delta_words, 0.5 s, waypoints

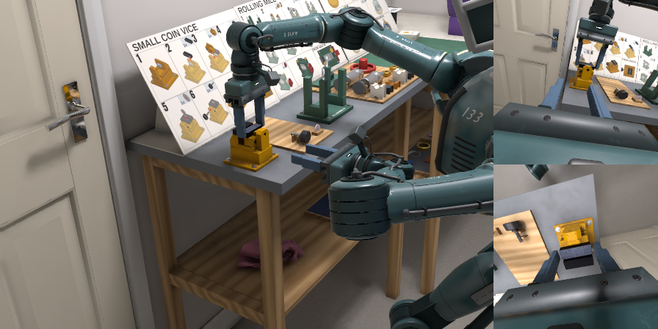R -24 532 1290, 1 100 0, -59 1 -81, 64. L 87 547 1154, -80 -1 61, 61 1 80, 46. Base. Camera 621, -3 44 90, 100 6 0

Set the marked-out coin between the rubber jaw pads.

R right 39 up 26 away 28 tipaway 1 cw 21 L right 0
